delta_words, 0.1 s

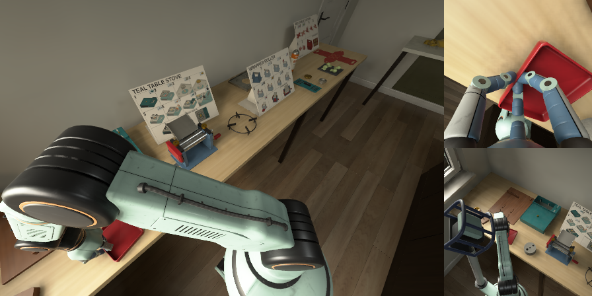R -416 681 98, 1 100 1, 55 -1 83, 0, tips 0 -10 145, 5 3 145, -5 3 145. Base. Camera 700, 0 78 63, 100 0 0

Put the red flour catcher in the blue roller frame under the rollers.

R up 5 open 34t500525483i469482470m531482470
